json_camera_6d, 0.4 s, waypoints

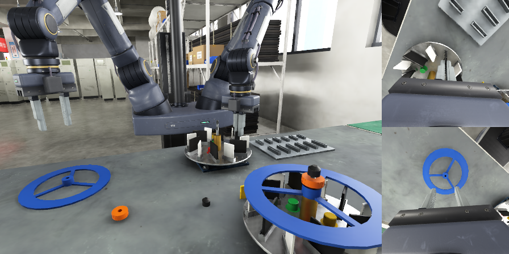R -337 -10 517, 3 96 28, 59 -24 77, 46. L 158 16 685, 3 96 28, 74 16 -65, 3. Base. Camera 296, -3 -96 -28
{"right": {"position": [-0.337, -0.010, 0.517], "rotation": [-0.804, -0.146, 0.576, 0.594, -0.241, 0.768], "gripper": 0.046}, "left": {"position": [0.158, 0.016, 0.685], "rotation": [0.671, -0.225, 0.707, 0.741, 0.164, -0.651], "gripper": 0.003}, "base": [0.000, 0.000, 0.000]}

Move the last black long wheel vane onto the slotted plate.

{"right": {"position": [-0.337, -0.010, 0.516], "rotation": [-0.809, -0.144, 0.570, 0.587, -0.242, 0.772], "gripper": 0.046}, "left": {"position": [0.158, 0.024, 0.687], "rotation": [0.661, -0.232, 0.713, 0.749, 0.160, -0.643], "gripper": 0.000}, "base": [0.000, 0.000, 0.000]}
